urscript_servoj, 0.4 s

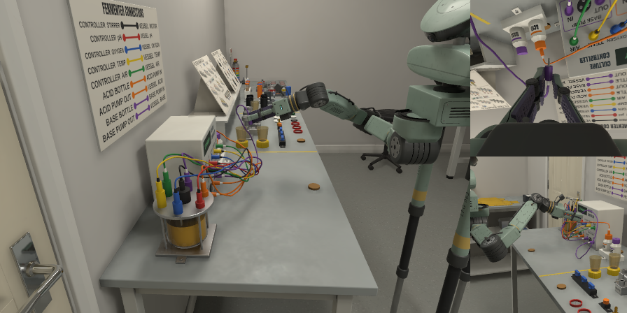R joints 90 84 -61 134 52 -69 -115, 733 -186 219, 93 -14 -35, 22 95 20, 13. Torso joints 596. Base. Camera 692 969 528, 9 -92 -37, -100 -8 -4
servoj([1.5764, 1.4744, -1.0692, 2.3369, 0.9078, -1.2085, -2.0096])
rq_move(228)
set_torso([0.596])
set_base([0.000, 0.000, 0.0000])

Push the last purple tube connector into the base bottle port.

servoj([1.5669, 1.3694, -1.2200, 2.1194, 0.6359, -0.8900, -2.2439])
rq_move(255)
set_base([0.000, 0.000, -0.0002])
